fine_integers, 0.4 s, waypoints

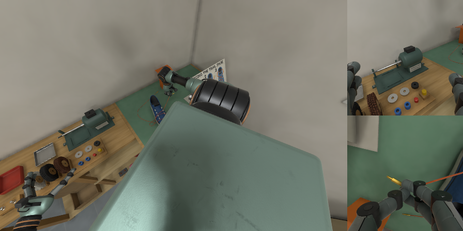R 411 -633 962, 1 -27 -96, 16 95 -27, 0, tips 0 -1 145, 12 3 148, -12 3 146. L 589 133 1075, 62 -76 -19, -78 -59 -20, 126, tips 0 75 145, 12 -74 147, -12 -74 147. Base. Head -62 57. Camera 85 -63 1649, 25 -48 -84, -89 -46 0
41075,-63269,96177,2449,30737,-4235,0,0,-133,14549,1151,287,14755,-1152,323,14637,58867,13296,107504,18294,-11204,16642,12610,0,7515,14544,1152,-7409,14653,-1151,-7409,14653,0,0,0,-10894,9985

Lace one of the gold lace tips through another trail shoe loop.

43974,-66620,106609,5223,28666,-7575,0,0,1317,13748,1151,-1113,14053,-1152,-726,14136,58874,13327,107484,18284,-11200,16652,12610,0,7515,14544,1152,-7410,14652,-1151,-7410,14652,-7,-11,0,-10873,9990
